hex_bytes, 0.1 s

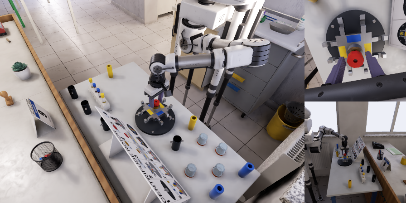R 33 643 586, 0 100 1, -72 0 -69, 47. Base. Camera 774, 2 74 67, 100 -2 0

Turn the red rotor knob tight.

8008008007FF8007F3BFD800800800
